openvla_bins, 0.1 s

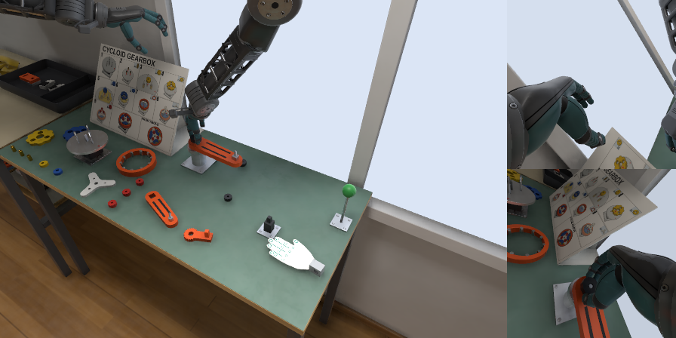R -185 -102 1098, 0 76 65, -34 -62 71, 30, tips 14 25 124, 24 69 125, 6 71 125, -10 41 58. L -295 -379 1019, 51 49 70, -77 62 12, 65, tips 15 -7 125, 21 -86 126, 4 -87 125, -12 -88 122. Base. Camera 1555, 0 -75 -66

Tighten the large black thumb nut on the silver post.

128 128 128 128 157 153 42 128 129 128 128 128 128 128 128 128 128 129 127 128 128 128 128 128 128 172 128 128 128 128 128 128 128 128 128 128 128 128 128 128 128
